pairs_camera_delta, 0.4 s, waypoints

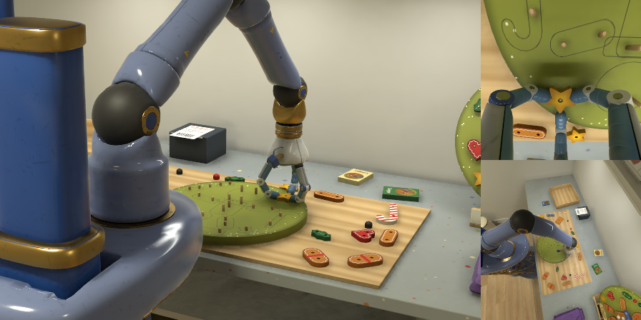R 105 88 1785, -1 95 30, -59 -25 77, 32, tips 0 -25 132, 20 12 133, -21 12 132. Base. Camera 650, 2 -95 -30

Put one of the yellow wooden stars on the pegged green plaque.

position x=+0 y=+0 z=+0 grip=+6 thumb thumb_x=+0 thumb_y=-3 thumb_z=+0 index index_x=+3 index_y=+1 index_z=+0 middle middle_x=-3 middle_y=+1 middle_z=+0 | base forward=+0 left=+0 turn_left=+0.0
